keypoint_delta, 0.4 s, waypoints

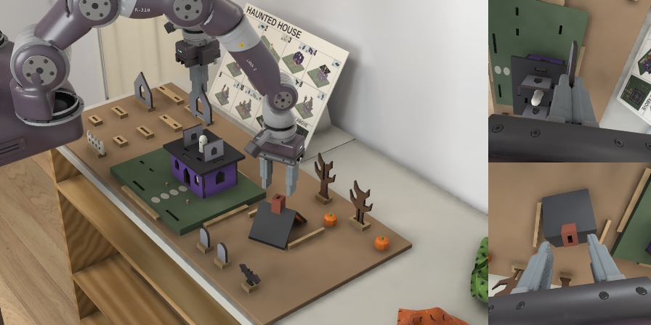R 58 971 1424, 0 100 0, -87 0 49, 47. L -121 883 1713, -1 100 0, 80 0 60, 5. Base. Camera 1107, -1 54 84, 100 2 0

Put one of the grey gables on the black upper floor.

R500500500500500500500500500 L537502417498500495506500501 B500500500
